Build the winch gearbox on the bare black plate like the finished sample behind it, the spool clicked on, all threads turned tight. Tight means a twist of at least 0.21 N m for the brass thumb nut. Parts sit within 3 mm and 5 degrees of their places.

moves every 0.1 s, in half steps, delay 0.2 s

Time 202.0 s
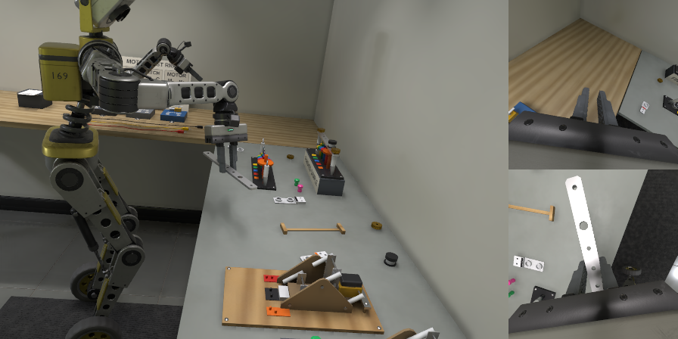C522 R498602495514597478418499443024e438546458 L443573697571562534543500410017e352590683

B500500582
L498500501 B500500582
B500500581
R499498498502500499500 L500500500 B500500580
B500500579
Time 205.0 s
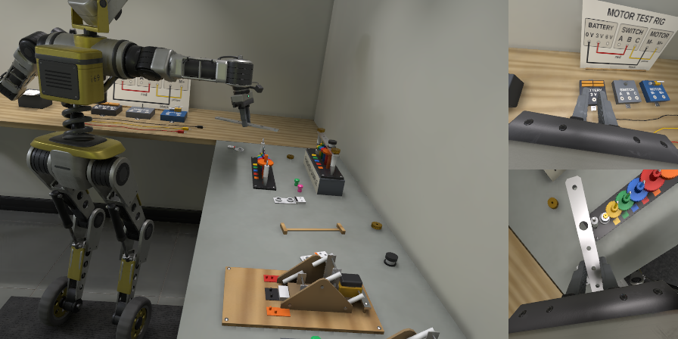C522 R506602616524597490462500408024e496542551 L309573707516562577598500480017e266590626

R506500447500538500500
R506500447498536501500
R506498449498536501500
R504500451500538500500
R505504448500538500500
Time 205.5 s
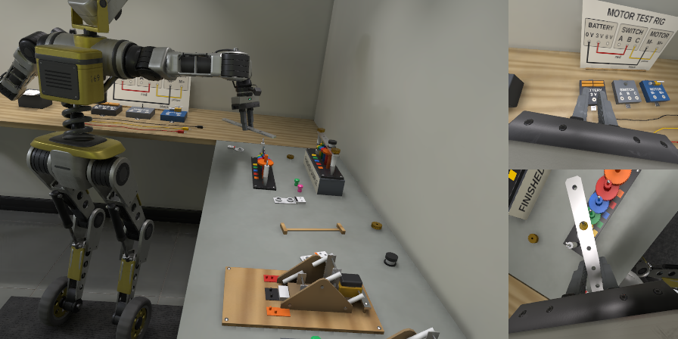C522 R508602602518597482432500427024e493536542 L309573707516562577598500480017e266590626

R505506445500536500500e481484467
R506508449500536500500
R504510458499536498500
R504512458497538500500
R503514456500538500500
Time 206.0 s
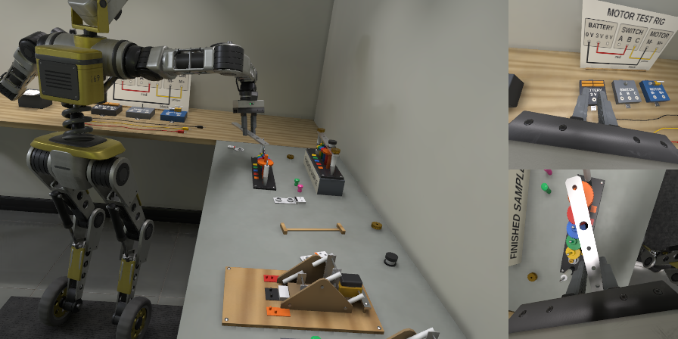C522 R509604588511597477410500456024e488531534 L309573707516562577598500480017e266590626

R505514455500538500500
R505512455500536500500
R503510466500528500500
R503506476500518500500
R501504487500510500500
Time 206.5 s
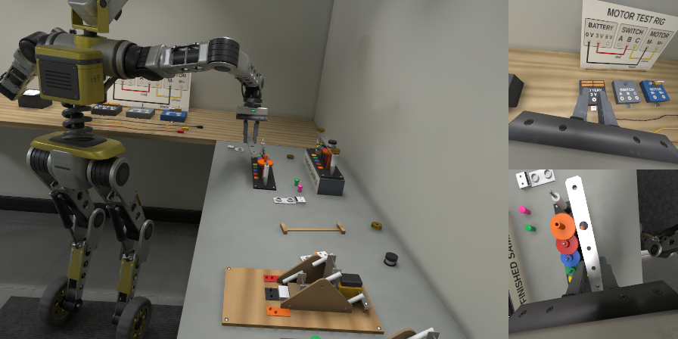C522 R511607576503597474401500490024e485527529 L309573707516562577598500480017e266590626

hold
hold
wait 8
R502500499
hold
hold
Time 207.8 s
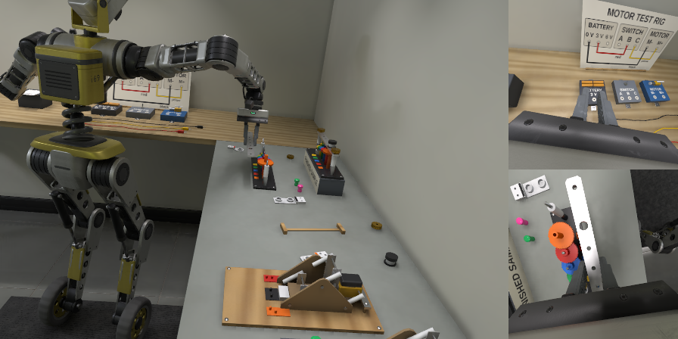C522 R511608574501597474400500496024e484526528 L309573707516562577598500480017e266590626

hold
R513498501
R529498499e507510507
R540500501e510516508
R546500502
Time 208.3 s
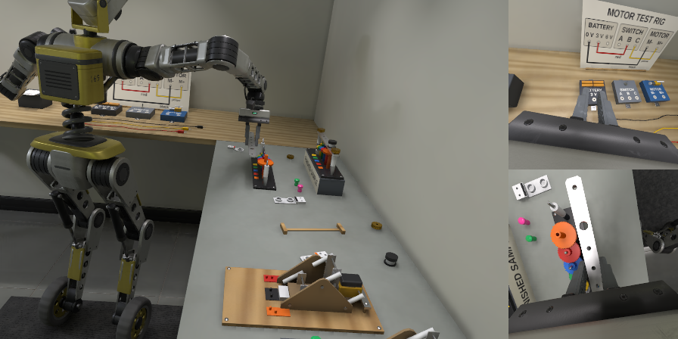C522 R513608574501597474400500496024e484526528 L309573707516562577598500480017e266590626

R543500502
R534500500
R524498500
R516498501
R508500501
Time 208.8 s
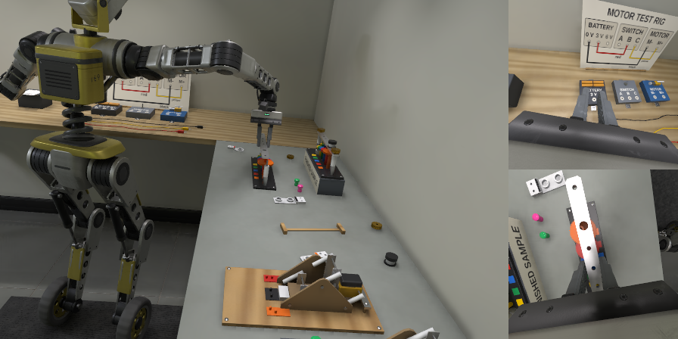C522 R524608574501597474400500496024e487529531 L309573707516562577598500480017e266590626

R504500499
R502506499
R500510500
R500514500
R500514500
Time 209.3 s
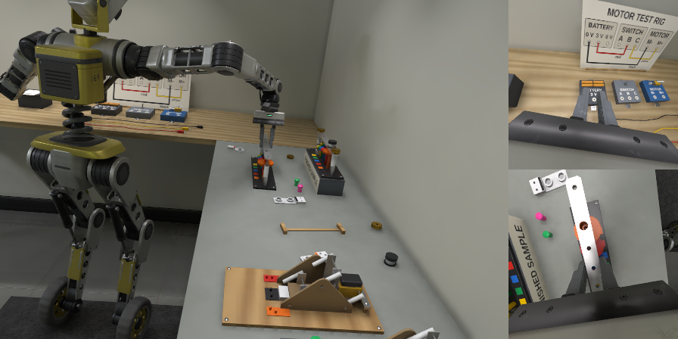C522 R525609574501597474400500496024e487530532 L309573707516562577598500480017e266590626

R500510500
R500508500
hold
hold
hold
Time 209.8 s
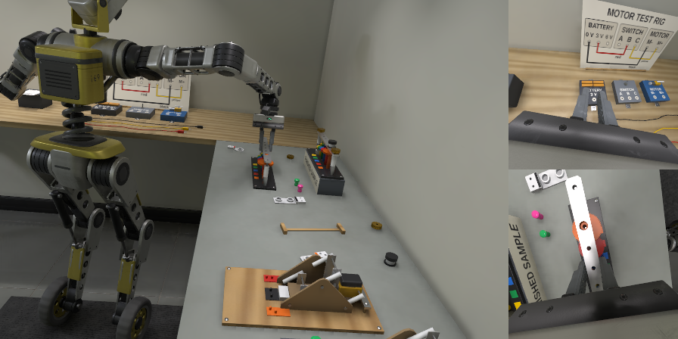C522 R525612574501597474400500496024e488530533 L309573707516562577598500480017e266590626

R500512500
R499526498
R500520500
hold
hold
R499500498500500500510
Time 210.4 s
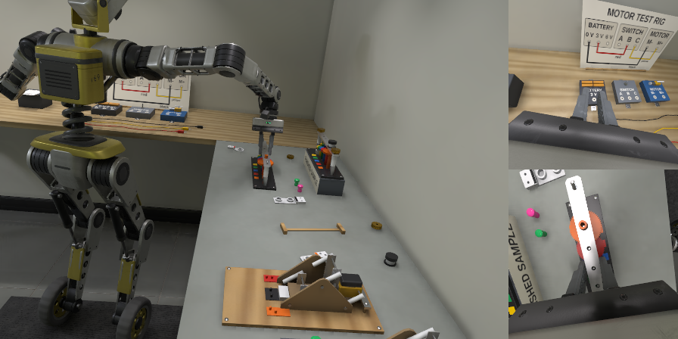C522 R525616574501597474400500496024e489531534 L309573707516562577598500480017e266590626

R499500498500500500508
hold
hold
hold
hold
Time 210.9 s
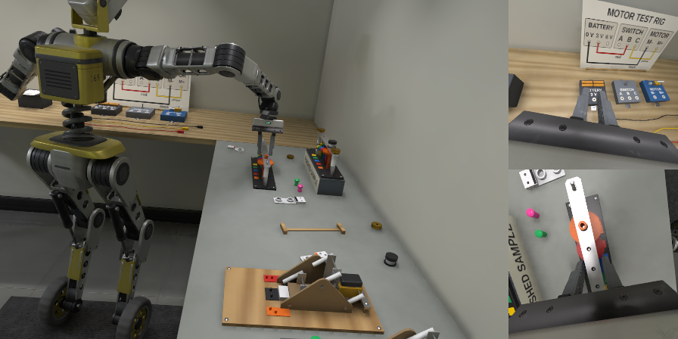C522 R525616574501597474400500496032e489531534 L309573707516562577598500480017e266590626

R501476509500500500520
R504456517500496500500
R505466514497484500500
R507486510493472497500
R509496509490466497500
R509498509492466499500
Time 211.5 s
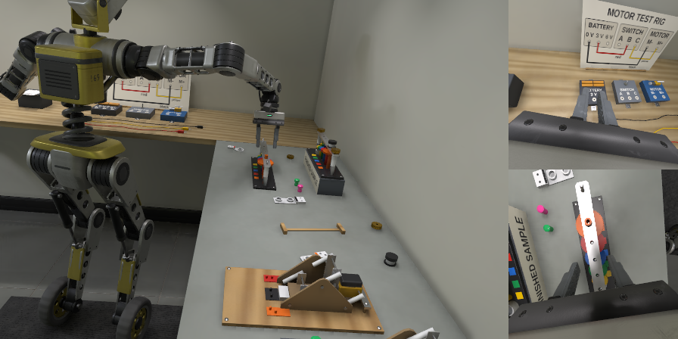C522 R526609576504596473401500488052e489530534 L309573707516562577598500480017e266590626

R510500510492466499500e505510507
R511500512493464497500
R512500514493464497500
R512498514492466496500
R512498514492466496500
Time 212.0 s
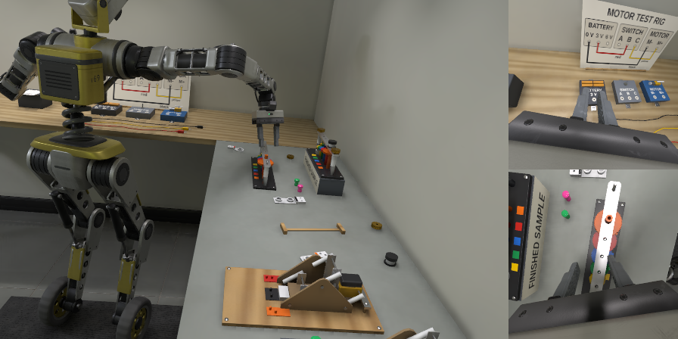C522 R529609579516594469410500456052e490532536 L309573707516562577598500480017e266590626

R513500515494466495500
R514500517495466493500
R514500517495464493500
R514498517495464493500
R515498518495466493500
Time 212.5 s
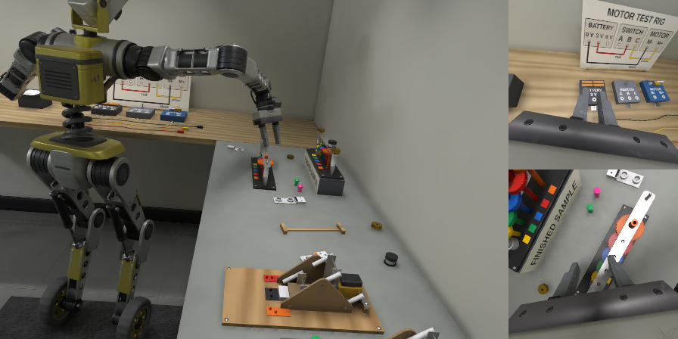C522 R533609583530591471430501429052e491532538 L309573707516562577598500480017e266590626

R515500518495466493500
R514500520495466493500
R514498520497466492500
R514498520497466492500
R514500520497466492500
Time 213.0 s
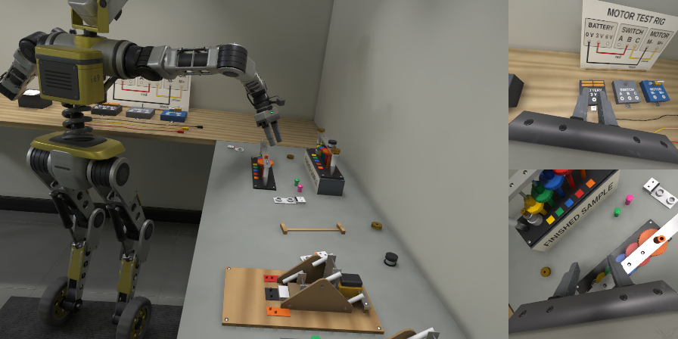C522 R537608589545587479457500410052e491531538 L309573707516562577598500480017e266590626

R512500521499464491500
R512498521499464491500e495498489
R512498521499466491500
R513498522500466493500
R512500521500466493500
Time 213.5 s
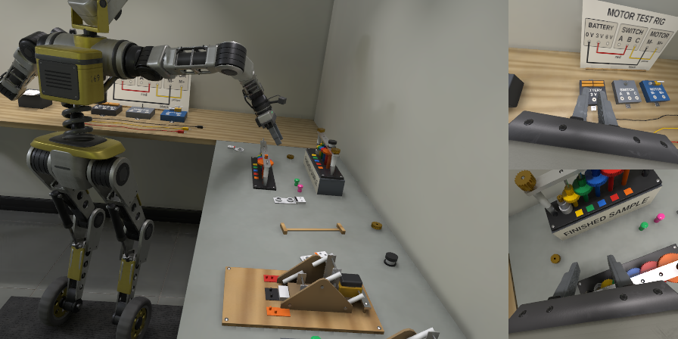C522 R541608595557582496493500400052e489530536 L309573707516562577598500480017e266590626

R516500526501466492500
R519500533501466492500
R523504540501466492500
R525512546501464492500
R526522548504464492500
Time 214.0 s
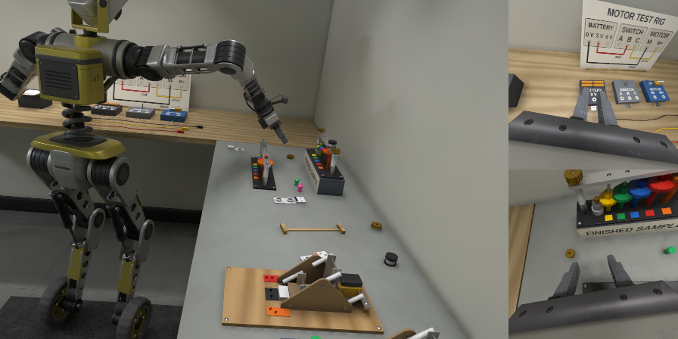C522 R545608602561578514523500403052e489529536 L309573707516562577598500480017e266590626

R526532550504466492500
R528540554504466492500
R528544554504466492500
R524538544504472495500
R517528532502480496500
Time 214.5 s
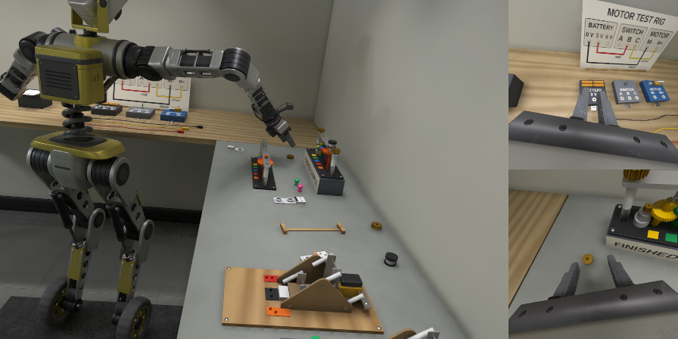C522 R552616616558573537554500416052e493535542 L309573707516562577598500480017e266590626

R509514516503490498500
hold
R500498500
hold
hold
